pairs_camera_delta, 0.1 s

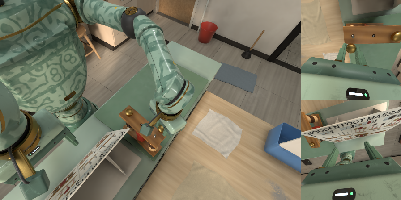R -206 126 339, -4 55 84, -58 67 -47, 80. L 41 95 520, -5 55 83, -55 -71 43, 27. Base. Camera 1552, 4 -55 -84

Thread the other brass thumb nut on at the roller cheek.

R: position x=+0 y=+0 z=+0 rotation rx=+0.0 ry=+0.1 rz=+0.0 | L: position x=-13 y=+8 z=-4 rotation rx=+0.0 ry=+0.1 rz=+0.1 grip=-26 | base forward=+0 left=+0 turn_left=+0.0
